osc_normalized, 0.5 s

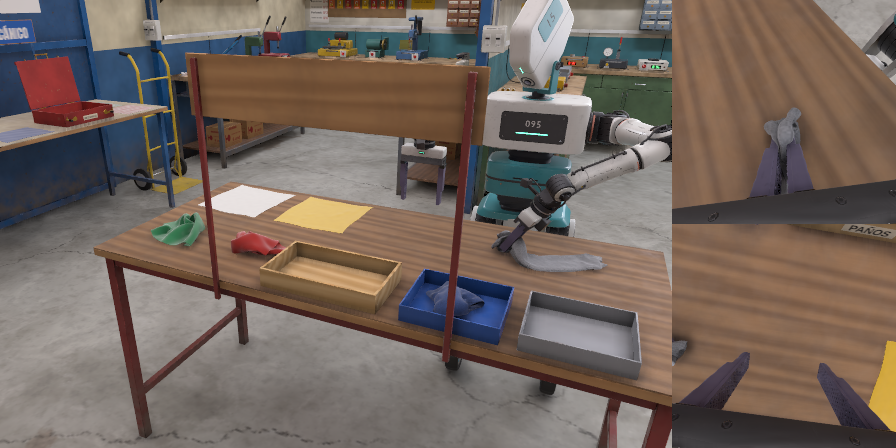R 434 -286 953, 0 0 -100, -4 -100 0, 102. L 406 -15 824, -19 -48 -86, -93 37 0, 8. Base. Camera 1971 86 1523, -85 -36 -39, -39 92 0

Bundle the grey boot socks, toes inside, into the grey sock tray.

[0.000, 0.000, 0.000, 0.000, 0.000, 0.000, -0.59, -0.025, -0.064, -0.010, -0.209, 0.092, -0.031, 0.90, 0.000, 0.000, 0.000]
